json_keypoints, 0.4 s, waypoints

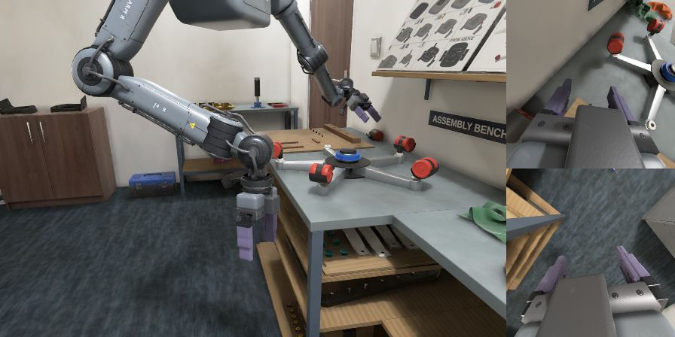R 171 -294 -12, 4 -11 -99, -21 -97 10, 94. L 397 600 131, 59 -54 -59, -62 -78 10, 70. Base. Camera 374 -888 363, -32 90 -30, 95 33 -3
{"right": {"points": [166.7, -280.9, 107.3, 182.8, -239.0, -17.8, 159.3, -349.9, -6.0]}, "left": {"points": [326.0, 665.0, 201.7, 369.3, 564.7, 134.8, 425.0, 634.6, 126.2]}, "base": [0.0, 0.0, 0.000]}

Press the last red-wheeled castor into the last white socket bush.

{"right": {"points": [167.0, -281.1, 107.4, 183.1, -239.3, -17.7, 159.6, -350.2, -5.9]}, "left": {"points": [325.4, 689.3, 203.7, 390.4, 629.5, 110.9, 395.3, 718.5, 100.4]}, "base": [0.0, -0.1, 0.000]}
